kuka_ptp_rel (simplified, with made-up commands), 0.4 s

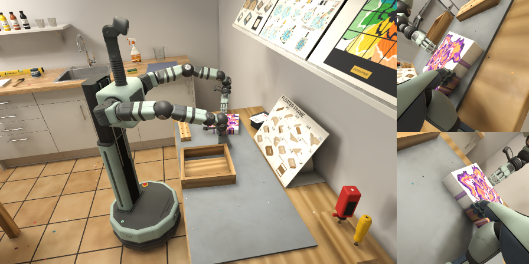R joints 100 -3 33 42 -11 -59 -80, 593 31 31, 0 1 -100, -15 99 1, 81, tips 13 -31 89, 18 109 90, 4 107 92, -10 108 90. L joints 103 39 37 42 39 -75 -146, 554 379 32, 0 -1 -100, -7 100 -1, 81, tips 12 31 89, 18 -109 91, 3 -107 92, -10 -108 89. Torso joints 697. Base. Camera 824 -1138 816, -25 81 -53, 97 25 -7

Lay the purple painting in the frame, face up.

R: PTP_REL {A1 -0.04, A2 -0.32, A3 0.07, A4 -0.09, A5 0.08, A6 0.13, A7 0.17}
R: SET_index({index_x 0.2, index_y 1.0, index_z -0.8})
R: SET_middle({middle_x -0.4, middle_y 3.4, middle_z -1.4})
R: SET_ring({ring_x -0.9, ring_y 2.6, ring_z -2.6})
L: PTP_REL {A1 0.10, A2 -0.02, A3 0.37, A4 0.47, A5 0.17, A6 0.51, A7 0.17}
L: SET_middle({middle_x -0.3, middle_y -2.8, middle_z -1.6})
L: SET_ring({ring_x -0.2, ring_y -2.9, ring_z -1.7})
